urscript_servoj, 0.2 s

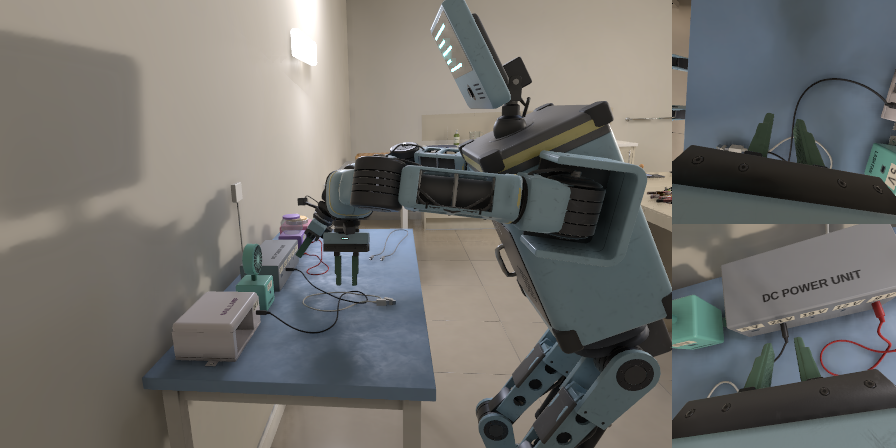R joints 120 42 -109 94 -120 55 66, 651 -242 101, 57 0 -82, 0 -100 -1, 29. L joints 123 4 -107 85 98 -89 -14, 481 16 106, 0 26 -97, 100 -4 -1, 29. Torso joints 427. Base. Camera 356 1072 519, 13 -96 -24, -99 -13 -4
servoj([2.0884, 0.7342, -1.9076, 1.6465, -2.0931, 0.9619, 1.1542]) # right
rq_move(188) # right
servoj([2.1546, 0.0681, -1.8752, 1.4766, 1.7025, -1.5560, -0.2480]) # left
rq_move(188) # left
set_torso([0.427])
set_base([0.000, 0.000, 0.0000])

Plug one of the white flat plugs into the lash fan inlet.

servoj([2.0919, 0.7359, -1.9065, 1.6488, -2.0920, 0.9636, 1.1535]) # right
servoj([2.1511, 0.0636, -1.8722, 1.5003, 1.7465, -1.5212, -0.0691]) # left
set_torso([0.426])
set_base([0.000, 0.000, 0.0002])
